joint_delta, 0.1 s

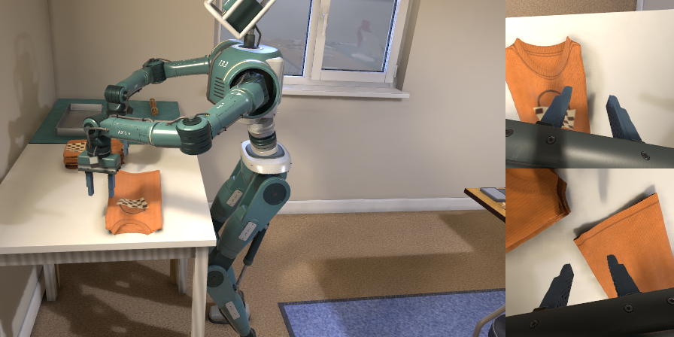R joints 79 14 -90 82 -101 85 -8, 478 -12 888, 0 0 -100, -97 23 0, 50. L joints 70 54 -78 88 79 -85 -71, 497 317 885, 0 -1 -100, 97 -25 0, 51. Torso joints 410. Base. Camera 320 1622 1526, -19 -90 -39, -98 17 8

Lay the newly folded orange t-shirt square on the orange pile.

R497505499530491500560500 L499493501496505500467500 B500500500
